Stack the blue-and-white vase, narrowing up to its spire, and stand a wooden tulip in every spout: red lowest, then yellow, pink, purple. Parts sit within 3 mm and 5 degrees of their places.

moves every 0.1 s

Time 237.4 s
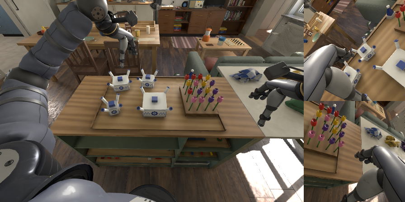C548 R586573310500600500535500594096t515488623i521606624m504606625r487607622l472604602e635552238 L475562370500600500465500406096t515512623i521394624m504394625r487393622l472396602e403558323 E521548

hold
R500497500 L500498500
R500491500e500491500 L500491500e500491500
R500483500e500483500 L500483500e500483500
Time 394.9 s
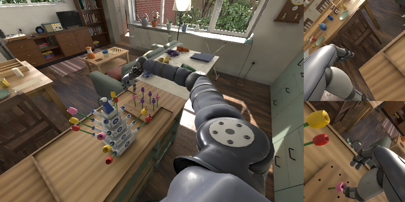C543 R464622410502600500407502538047t515516625i524577625m506578626r490541566l479539560e549571354 L363562261500600500572500431096t515512623i521394624m504394625r487393622l472396602e378558176 E454543

R512525505500500503500e508506497
R505513501
hold
hold
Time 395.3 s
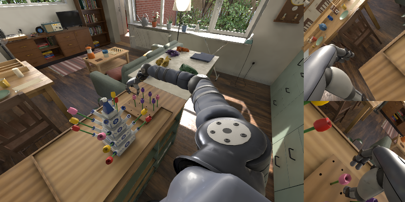C543 R467629411500600500407499538047t515516625i524577625m506578626r490541566l479539560e551573353 L363562261500600500572500431096t515512623i521394624m504394625r487393622l472396602e378558176 E454543

hold
R501511500t500505500i500496500m500495500
R501521501i500495500m500494500
R501524501t500505500m500494500
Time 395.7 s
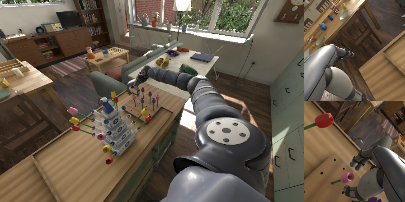C543 R467634411500600500408500538040t515519625i524574625m506574626r490541566l479539560e551575353 L363562261500600500572500431096t515512623i521394624m504394625r487393622l472396602e378558177 E454543

R500520500t500505500i500495500m500494500
R500512500t500505500i500496500m500494500
Rt500505500i500496500m500494500
Rt500505499i500495500m500494499
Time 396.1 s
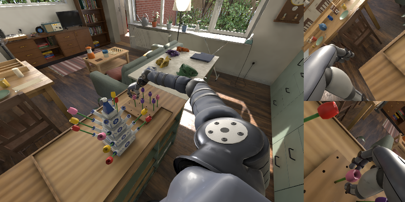C543 R468639411500600500407500538029t515524625i524569625m506567626r490541566l479539560e550577353 L363562261500600500572500431096t515512623i521394624m504394625r487393622l472396602e378558176 E454543

Rt500505499m500494499
Rt500505500i500495500m500494500
R500500500t500499500i500495500m501500500
Ri500495500m500501500
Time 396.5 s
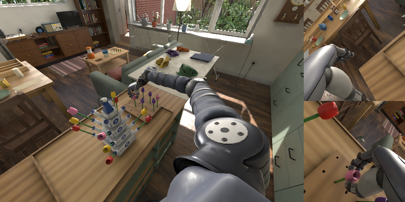C543 R467639411500600500407500538022t515526625i524564625m506563626r490541566l479539560e550577353 L363562261500600500572500431096t515512623i521394624m504394625r487393622l472396602e378558176 E454543

Rt500503499i499500500m500498499
Rt501511498i499498499m499494498r500500498l500500499
Rt501516496i499496498m499492497r500500497l501500497
R500498500t501514497
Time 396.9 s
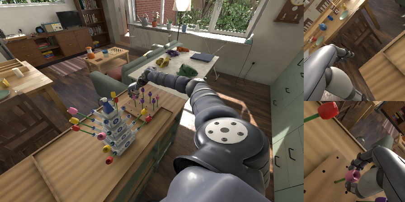C543 R467639411500600500407500538020t516528624i524563625m506563625r491541565l479539559e550577353 L363562261500600500572500431096t515512623i521394624m504394625r487393622l472396602e378558176 E454543

R500489500r499500497
R500479500i499494499r499500497l501500497
R500471499t500513497
R501466497499499500500i499494498m500492497r500500497
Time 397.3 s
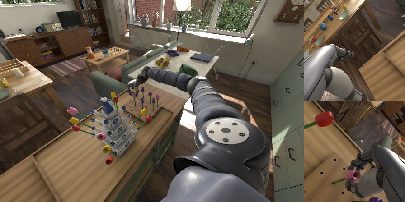C543 R467632411500600500408499538020t516528624i524563626m506562625r490540561l479539555e551574353 L363562261500600500572500431096t515512623i521394624m504394625r487393622l472396602e378558176 E454543

R502464489499499502500r500501497l500500498
R503465480499499504500t500514496i499494498l500500498
R507465471499499506500t501515496m500492497r500501497l500500498
R510464464499498508500t501517495i499493498m500491497l500501498e539483490
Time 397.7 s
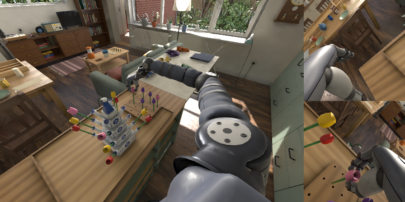C543 R469616403494600499407495537020t515528624i524563625m506562625r490541558l479539553e561569352 L363562261500600500572500431096t515512623i521394624m504394625r487393622l472396602e378558176 E454543

R513465460499497510500i499492498r500501498
R515467459499497511500t501517495m500490496
R517469458498497512500r500501499l500501499
R518471458498497512500
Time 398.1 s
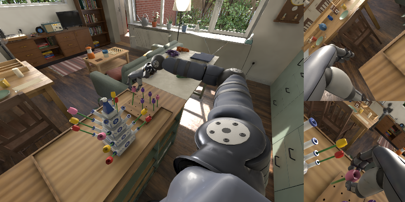C543 R475602386479598498408481533019t515528624i524563625m506562626r490542557l478541551e579561345 L363562261500600500572500431096t515512623i521394624m504394625r487393622l472396602e378558176 E454543

R520473457498497513500
R522474457498497514500
R524476457498497515500
R525478458498496515500
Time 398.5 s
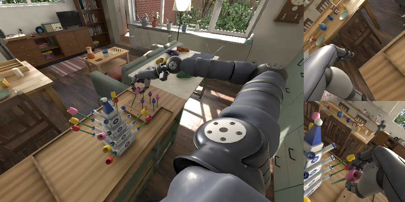C543 R483591367460592495412463529019t515528624i524563625m506562626r490542556l478541551e596549331 L363562261500600500572500431096t515512623i521394624m504394625r487393622l472396602e378558176 E454543

R525481461499497513500e533486458
R522485465499497512500e529498460
R516492472498498509500e519504470
R509499481499498506500
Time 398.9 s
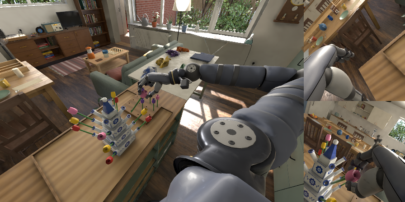C543 R492584352445583492418449527019t515528624i524563625m506562626r490542556l478541551e608546316 L363562261500600500572500431096t515512623i521394624m504394625r487393622l472396602e378558177 E454543

R504501491499499503500
hold
hold
hold
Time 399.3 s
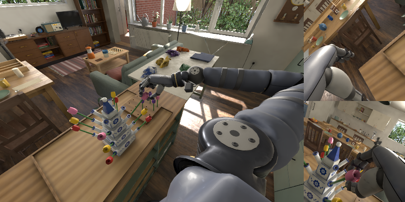C543 R493584349443582491419447527019t515528624i524563625m506562626r490542556l478541551e609547313 L363562261500600500572500431096t515512623i521394624m504394625r487393622l472396602e378558176 E454543

R497504500501500500500
R494508500501500501500
R492510500e498508507
R492511500e496508508
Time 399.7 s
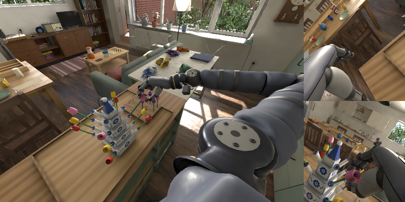C543 R491587349443581491420446526019t515528624i524563625m506562626r490542556l478541551e608550315 L363562261500600500572500431096t515512623i521394624m504394625r487393622l472396602e378558176 E454543

R491514499
R489516498
R490514499501501500500
R492511499
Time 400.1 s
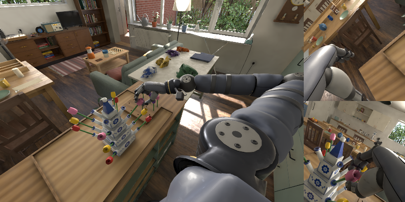C543 R487593349443581492420446526019t515528624i524563625m506562626r490542556l478541551e606551320 L363562261500600500572500431096t515512623i521394624m504394625r487393622l472396602e378558176 E454543

R496506499
R499502499
hold
hold
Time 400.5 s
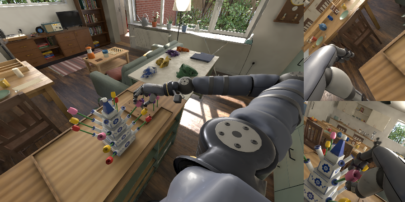C543 R485595349443581492420446526019t515528624i524563625m506562626r490542556l478541551e605552321 L363562261500600500572500431096t515512623i521394624m504394625r487393622l472396602e378558176 E454543

Rt500509498i499496499m500495498
R500499500t500501500i500499500m500499500
Rt500498500i500502500m500501500
Rt500497500i500503500m500503500
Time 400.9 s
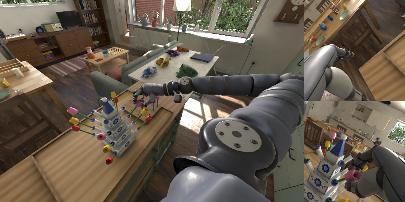C543 R486594349443581492420446526021t515527625i524563626m506563626r490542556l478541551e605551321 L363562261500600500572500431096t515512623i521394624m504394625r487393622l472396602e378558176 E454543

R501500500t500497500i500504500m500504500
Rt500493500i500508500m500510500r500499502l500499501
R501498500t500490500i500512500m500513500r500497503l501497503
R505492501t500493500r500499506l501499505
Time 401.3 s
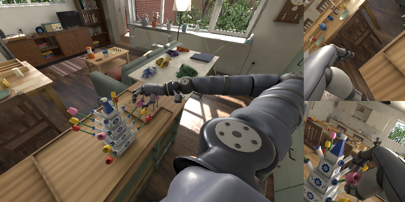C543 R486594349443581493420446527033t515522625i524570626m506570626r490542557l478541551e605551320 L363562261500600500572500431096t515512623i521394624m504394625r487393622l472396602e378558176 E454543

R510486502m500505500r500499504l501499504
R513487507499502499500r500500503l500500503
R514491514498505497500r500500502
R515497525498509494500r500500502l500500502
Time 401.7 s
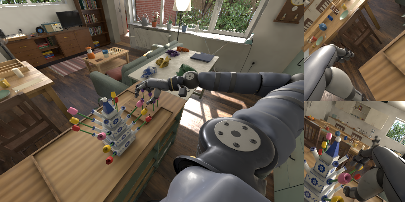C543 R491589352444583493420448530047t515516625i524578626m506578626r490540562l479539556e608549316 L363562261500600500572500431096t515512623i521394624m504394625r487393622l472396602e378558177 E454543

R517501535497512491500r500500502
R518504539497514490500r500500502l501500502
R518505540497515490500r500500502
R517506539497515490500l500500502
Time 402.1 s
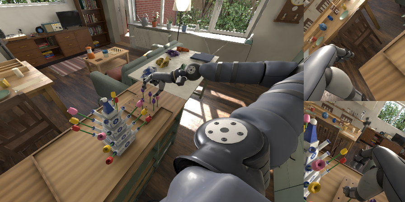C543 R499591368455589500421461548047t515516625i524578626m506578626r490540565l479539559e606540318 L363562261500600500572500431096t515512623i521394624m504394625r487393622l472396602e378558176 E454543

R516508538497515490500
R516510538497515490500
R516512539496515490500
R515515540496515490500
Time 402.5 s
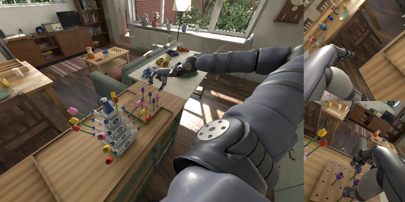C543 R505595383468595503428473564047t515516625i524578626m506578626r490540566l478539560e599532323 L363562261500600500572500431096t515512623i521394624m504394625r487393622l472396602e378558176 E454543

R514518541497515490500
R513523541497515490500
R512528540497515490500
R509534535497515491500
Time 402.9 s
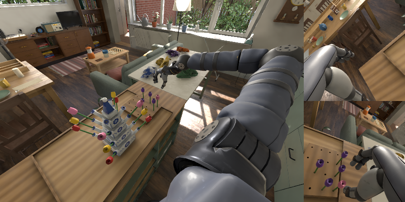C543 R511603401483599503440487579047t515516625i524578626m506578626r490540566l478539560e593539333 L363562261500600500572500431096t515512623i521394624m504394625r487393622l472396602e378558176 E454543

R504538528498513491500
R498542517498511492500
R492542507498510493500
R490535500499507495500
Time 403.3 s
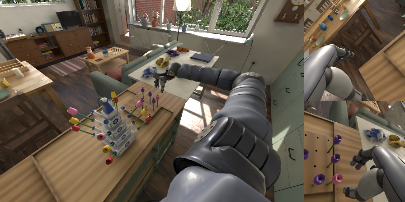C543 R513620411495600500455498590047t515516625i524578626m506578626r490540566l478539560e587565339 L363562261500600500572500431096t515512623i521394624m504394625r487393622l472396602e378558176 E454543

R491525496500504496500
R495513497500502498500
R498505498
hold
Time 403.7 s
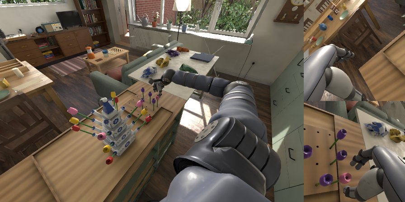C543 R511629411500600500461500592047t515516625i524578626m506578626r490540566l478539560e584572340 L363562261500600500572500431096t515512623i521394624m504394625r487393622l472396602e378558176 E454543

hold
R500510501t500505500i499495500m500495500
R500521501m500494500
R500524501500501500500t500506500i500495500m500494500
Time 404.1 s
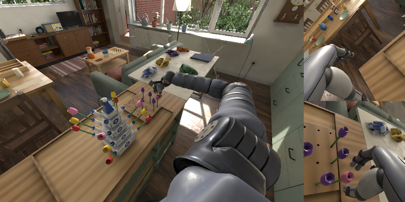C543 R511632411500600500461500592042t515518625i524575626m506575626r490540566l478539560e584574340 L363562261500600500572500431096t515512623i521394624m504394625r487393622l472396602e378558177 E454543

R500520501t500505500i500495500m500494500
R500512500t500505500i500495500m500494500
Rt500505500i500494500m500494500
Rt500505500i500494500m500493500
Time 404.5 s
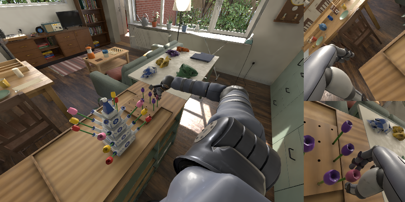C543 R511639411500600500462500592027t515525625i524568626m506567626r490540566l478539560e583577339 L363562261500600500572500431096t515512623i521394624m504394625r487393622l472396602e378558176 E454543

Rt500505500i500494500m500493500
Rt500501500i500494500m500498499
Ri500494500
Rt500507498i500498499m500495498l500500499
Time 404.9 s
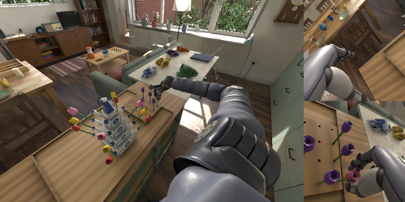C543 R511639411500600500462500592023t515525625i524562626m506564626r490540566l478539560e583577339 L363562261500600500572500431096t515512623i521394624m504394625r487393622l472396602e378558176 E454543

Rt501515496i499496498m500492498r500500498l501501498
Rt501517496i499496498m500492498r500500497l501500497
Rt501515496i499495498l501501497
R500498500t501515496i499494498r500500497
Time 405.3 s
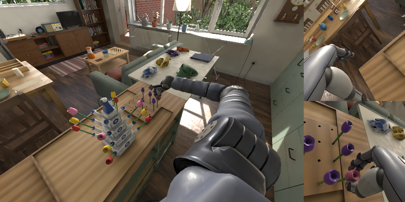C543 R511639411500600500462500592021t515527625i524563625m507563626r490540563l479539557e583577339 L363562261500600500572500431096t515512623i521394624m504394625r487393622l472396602e378558176 E454543

R500489500m499492497r500500497l501500498
R500478500500499500500t501515496l500500498
R500465500500498500500m500491497r500500497l500500498
R500456502498497500500t501516496i499493498l500500498
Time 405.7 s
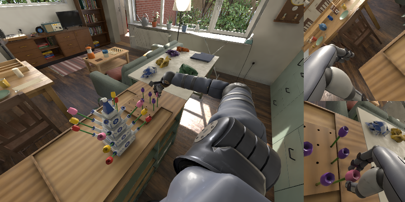C543 R511631411500600500460500592020t515528625i524563625m506563626r491540560l479540555e584573339 L363562261500600500572500431096t515512623i521394624m504394625r487393622l472396602e378558176 E454543

R497451506495493501500r499501497l500501498
R493450510492489503500m499491496l500501498
R486450511490487503500t502516495l500501498
R478453508490485503500t502517495r500501499
